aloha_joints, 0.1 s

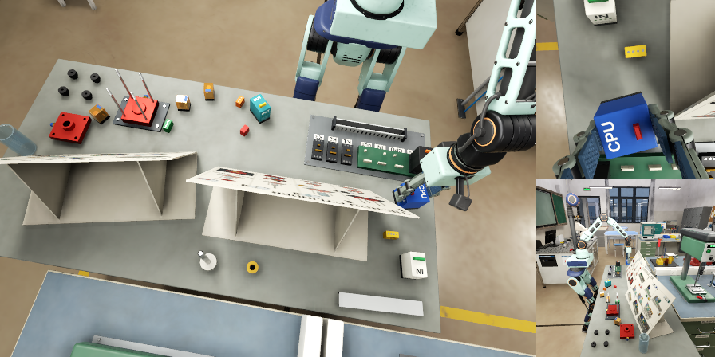R joints -21 40 -5 96 4 43 0, 536 149 103, 1 -1 -100, 24 -97 1, 55. Torso joints 384. Base. Camera 848 -194 778, -39 -1 -92, -16 98 5
[-0.359, 0.699, -0.092, 1.680, 0.074, 0.756, -0.003, 0.40, 0.384, 0.000, 0.000, 0.000]

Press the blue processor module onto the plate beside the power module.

[-0.434, 0.616, -0.169, 1.742, 0.118, 0.796, 0.246, 0.33, 0.384, 0.000, 0.000, 0.000]
